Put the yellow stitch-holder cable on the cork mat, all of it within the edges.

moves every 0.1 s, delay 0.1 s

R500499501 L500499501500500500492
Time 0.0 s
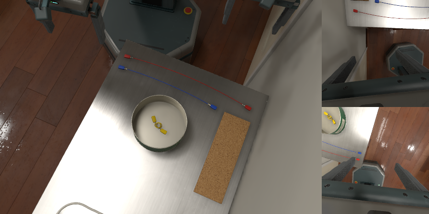C571 R450677358500600500402500522128e380601405 L567685372500600500402500522128e506562393

L495501497500499500500
L486504490500497500476
L474508479501495500500
L462511469502492500484e471523501
L454514462502490500500e478517501
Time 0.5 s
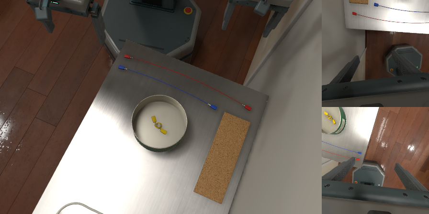C571 R450677358500600500402500522128e380601405 L561687367500600501401500517088e500567393

L449515458502489500484e489509501
L448515457502489500500e494508498
L447515456502489501483e493513496
L446516456501489501500e491519493
L446516456501489501484e492523491
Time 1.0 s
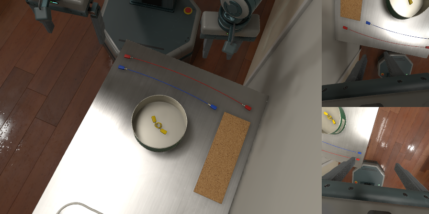C571 R450677358500600500402500522128e380601405 L540694349500600505400500502055e495571393

L446516456501489501500e494525489
L447516456502488501488e495529487
L447515456502488500500e493535486
L447516456502488500500
L447516457501489500500
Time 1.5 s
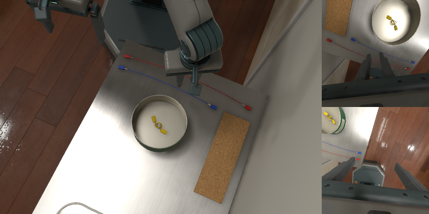C571 R450677358500600500402500522128e380601405 L519701331499600509401500486027e491583389

L449515458501489501500
L456513464501491501500
L466510472501493501500
L478507482500495501500
L489503491e506513493
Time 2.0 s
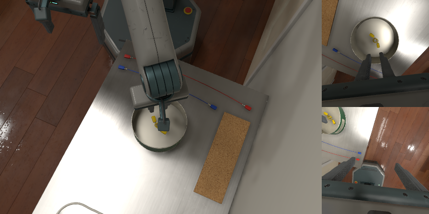C571 R450677358500600500402500522128e380601405 L502706317498599511403501474027e490598384

Le506505495
hold
hold
hold
hold
hold
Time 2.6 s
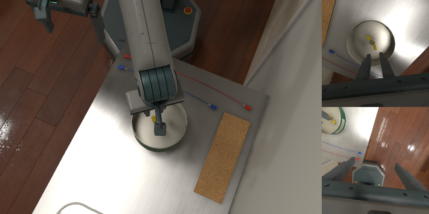C571 R450677358500600500402500522128e380601405 L501706315497599510404500473027e491598384

L501498501
hold
L501498502
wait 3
L501507501
L501517501
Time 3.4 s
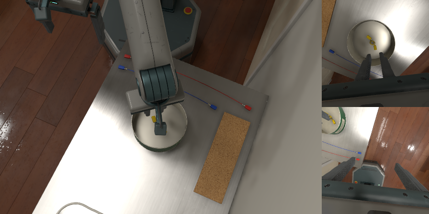C571 R450677358500600500402500522128e380601405 L501706316497599510404500473027e490598384

L500529501
L500536502
L500534502e505526492
L500529502
L501522501
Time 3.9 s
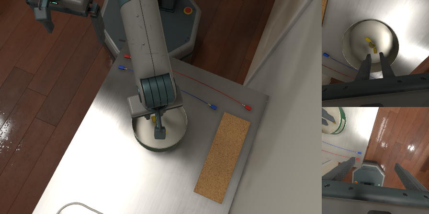C571 R450677358500600500402500522128e380601405 L501718316497599510404500473027e491607381

L501518501
L501512501
hold
hold
L500499501500500500496
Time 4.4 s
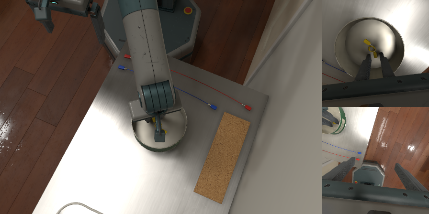C571 R450677358500600500402500522128e380601405 L501724316497599510404500473027e492610381

hold
L500498501500500500496
L501499501
L501499501500500500496
hold
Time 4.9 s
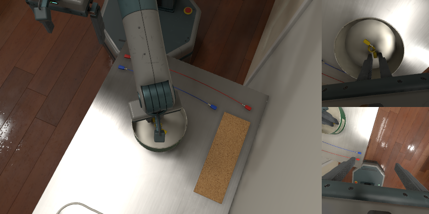C571 R450677358500600500402500522128e380601405 L500724316497599510404500473015e492611381

L501499501500500500496
hold
L501499501499499500497
hold
L500498502
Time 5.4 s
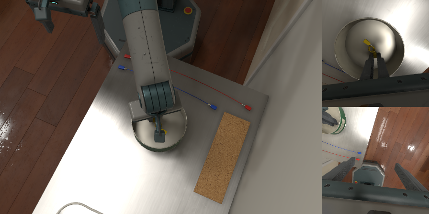C571 R450677358500600500402500522128e380601405 L501724316497599510404500473011e491610381

L500491501500500500500
L500483501
L501471501
L500461502
L500456502
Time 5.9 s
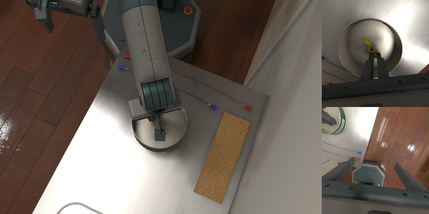C571 R450677358500600500402500522128e380601405 L501719316497599510404500472011e490606382

L500455501
L501462501
L501471501
L501482501
hold
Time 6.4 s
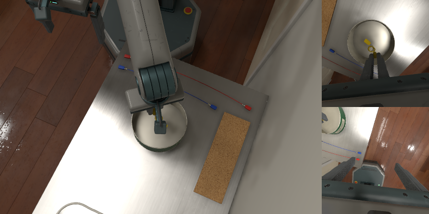C571 R450677358500600500402500522128e380601405 L501704316497599510404500472011e488598385

hold
hold
hold
L511499497500503500500e512502492
L523499492499507500500
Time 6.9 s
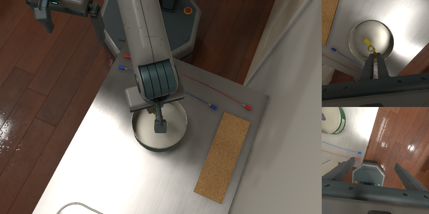C571 R450677358500600500402500522128e380601405 L501702316497599510404500473011e489597385

R501499501 L541498484499511501500
L553498479498515501500e530513479
L563498476498517501500e534518477
L566499474498519500500e536523477
L568499474498520500500e540525477
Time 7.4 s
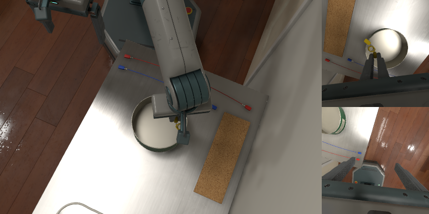C571 R450677358500600500402500522128e380601405 L521702307498600509400499492011e500600378

L567500474497520500500e543524477
L565504475497521500500e545527478
L560511477497522500500e544532480
L548527481497522500500e540538483
L536542487497521500500e532543487
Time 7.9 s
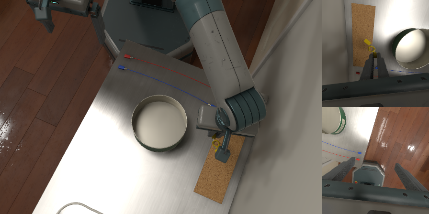C571 R450677358500600500402500522128e380601405 L546705297500600506402499522011e517610370

L521547492497517500500
L510544497498513499500
L503534500498508499500e505533498
L500524502
L500514502
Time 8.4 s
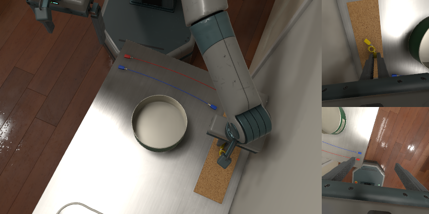C571 R450677358500600500402500522128e380601405 L551722295501600504408500539011e522623368

hold
L500501501
hold
hold
hold
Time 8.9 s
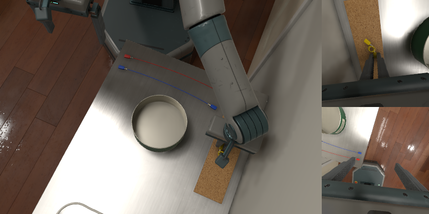C571 R450677358500600500402500522128e380601405 L551724295502600503408500539011e521625368

hold
hold
L499498502
hold
hold
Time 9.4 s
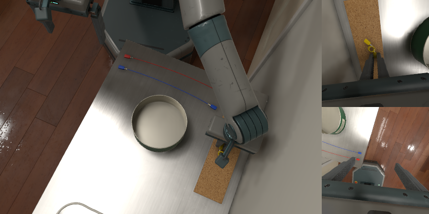C571 R450677358500600500402500522128e380601405 L551724295502600503408500539011e521625368

hold
hold
L500499502500500500511
hold
hold
hold
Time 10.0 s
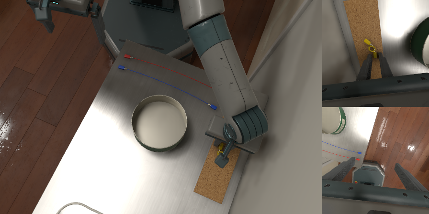C571 R450677358500600500402500522128e380601405 L551724295502600503408500539022e521625368

L500497501500500500503
L500488501
L499476501500500500516
L495459503
L489446505500500500520
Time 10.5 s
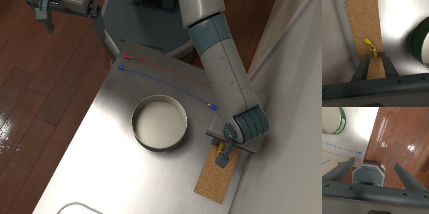C571 R450677357500600500402500522128e380601405 L551720295502600503408500539041e520621368

L483439508e481462508
L480438510500500500509e480460510
L481448510
L485460508
L491476506
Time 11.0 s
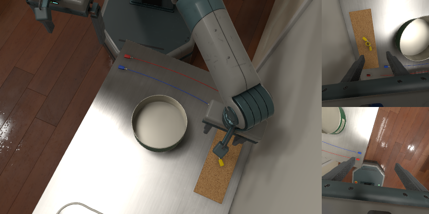C571 R450677358500600500402500522128e380601405 L544698298501600503408500539070e511606372

hold
hold
L500498501
hold
hold
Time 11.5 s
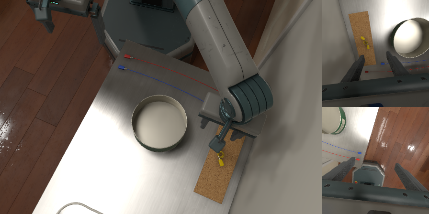C571 R450677358500600500402500522128e380601405 L543693298501600503408500539070e510604373

hold
hold
hold
hold
hold
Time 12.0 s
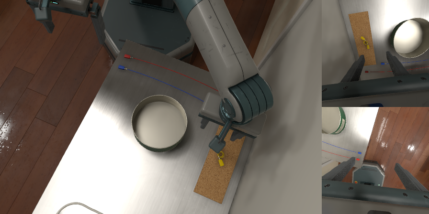C571 R450677358500600500402500522128e380601405 L543693298501600503408500539070e510604373

done
